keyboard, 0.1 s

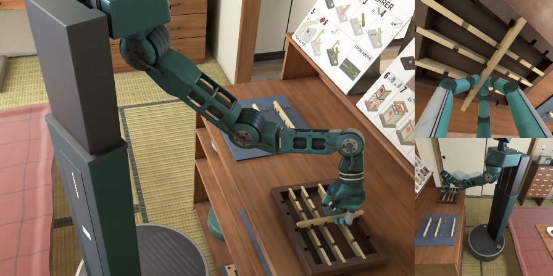R 397 897 754, -2 99 16, -23 -16 96, 3, tips 0 -16 152, 5 3 151, -5 3 151. Base. Camera 1724, 3 64 77, 100 -4 0

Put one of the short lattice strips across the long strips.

> f2 z19
